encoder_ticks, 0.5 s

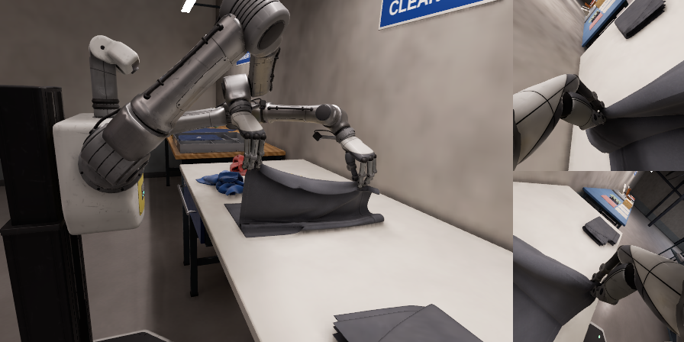R joints 133 47 -108 112 -62 101 -20, 428 -125 1031, 0 0 -100, 7 -100 0, 0, tips 17 39 134, 26 53 135, 2 52 136, -11 50 131. L joints 100 19 -78 52 113 -51 -33, 788 -137 957, 18 -3 -98, -19 98 -7, 0, tips 17 -42 135, 26 -56 136, 7 -53 136, -11 -51 132. Torso joints 574. Base. Camera 145 -919 1227, 33 91 -24, 94 -34 3
3562,2585,823,3326,1344,3196,1825,0,17,39,134,26,53,135,2,52,136,-11,50,131,3189,2261,1158,2643,3330,1465,1678,0,17,-42,135,26,-56,136,7,-53,136,-11,-51,132,574,0,0,2048

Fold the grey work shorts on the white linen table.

3563,2592,823,3329,1342,3198,1821,0,20,70,121,20,36,128,5,42,130,-11,52,132,3191,2257,1157,2640,3327,1467,1681,0,19,-59,129,23,-47,133,6,-47,133,-11,-51,132,574,0,0,2048
